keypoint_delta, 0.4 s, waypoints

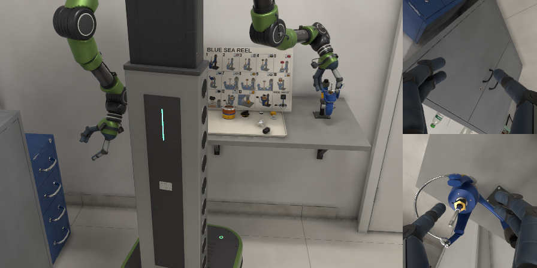R 532 637 1684, 10 99 -12, -54 15 83, 75, tips 0 -46 145, 12 45 147, -12 45 147. L -430 783 1432, -70 71 -5, 53 47 -70, 72, tips 0 45 145, 12 -44 146, -12 -44 146. Base. Camera 1567, 0 45 89, 100 0 0

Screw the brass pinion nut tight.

R495499508499499502500499492t500500500i500500499m500500500 L500500500502502497497498503t500500500i500500500m500500500 B500500500
